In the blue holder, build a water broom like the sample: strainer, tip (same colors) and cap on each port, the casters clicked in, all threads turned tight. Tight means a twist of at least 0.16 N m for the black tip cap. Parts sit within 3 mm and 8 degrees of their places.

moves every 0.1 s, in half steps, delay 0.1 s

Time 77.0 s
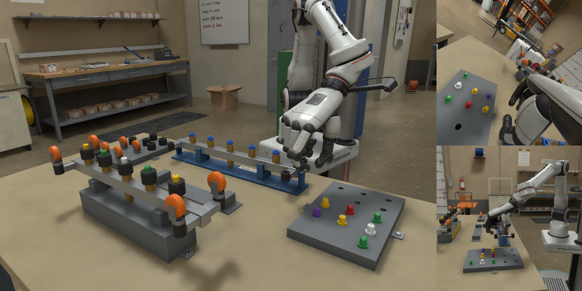C519 R556581413492600495415491448013t524542654i525591657m509562605r486557594l470555584e581484535

R526556455500520500500
R513544477500510500500
hold
R501500503
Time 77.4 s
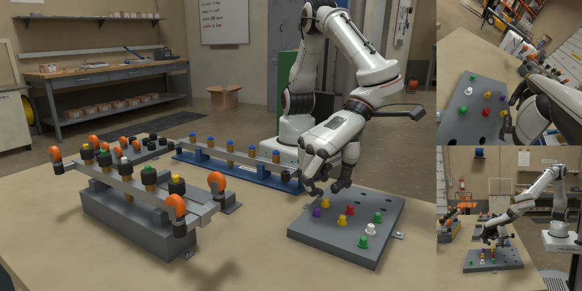C519 R559590406491600497410491457013t524542654i525591657m509562605r486557594l470555584e583489524

hold
hold
R496506499
R492514497
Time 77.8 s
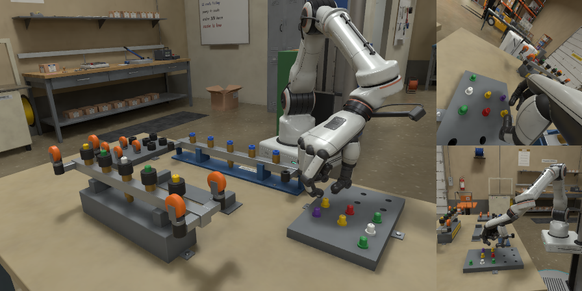C519 R559590406491600496410491457013t524542654i525591657m509562605r486557594l470555584e583489523

R494520498
R497520501
R499516504
R501510503
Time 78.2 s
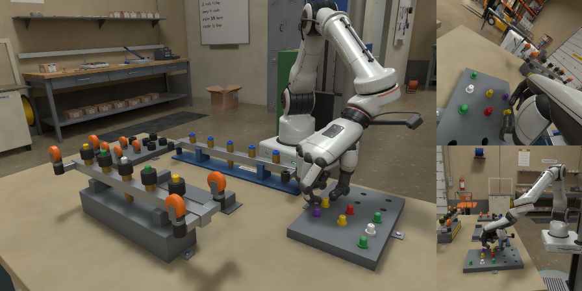C519 R558594406491600497410491457013t524542654i525591657m509562605r486557594l470555584e583490522

hold
hold
hold
Rt500505500i500495500
hold
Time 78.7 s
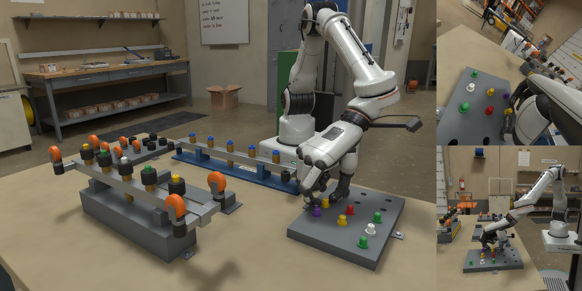C519 R558595406491600496410491457013t524542654i525591657m509562605r486557594l470555584e583490521

Ri500494500
Rt500502500i501494499
Rt500502500i501494499
Rt500503500i501495500
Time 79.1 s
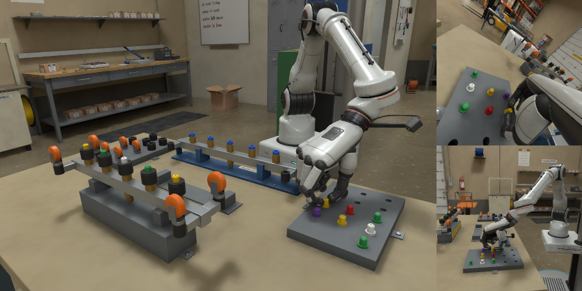C519 R558595406491600496410491457003t525548654i526582656m509562605r486557594l470555584e583490521

Rt500503500i500495500
Rt500499500i499500500
Rt500502498i500497498m500500499r500500499l500500499
Rt500506497i501494496m500500495r500500496l501501496
Rt501509497i502492496
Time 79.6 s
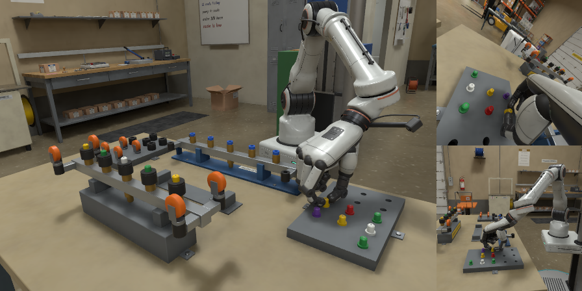C519 R558595406491600496410491457001t524548654i526580657m509562605r486557593l470555584e583490521

Rt501508497m500500495r500500496l501501496
R499488502t501509497i501492497m500500496r500500496l501501497
R499470502m500500496r500501496l501501497
R491450513m500500496r500501496l500501497
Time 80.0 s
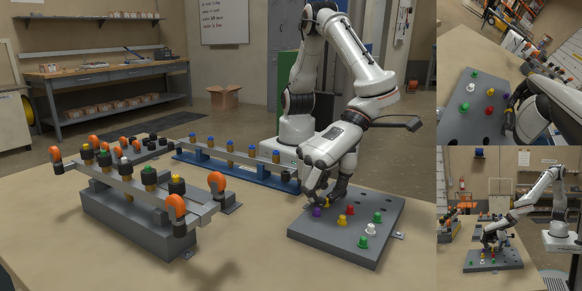C519 R558595406491600496410491457000t524550654i526579656m509562598r486557588l470557579e583490522

R475442529m500500496r500501496l500501497
R459444547m500500496r500501496l500501497
R446454562m500500496r500501496l500501497
R437464571
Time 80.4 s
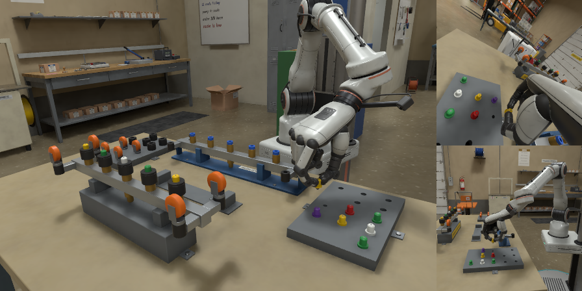C519 R553584411491600496410490457000t524550654i526579656m510562593r486558583l470558575e581486530

R432472575m500502498r499502498
R432476575
R431480576503502499500
R432482575
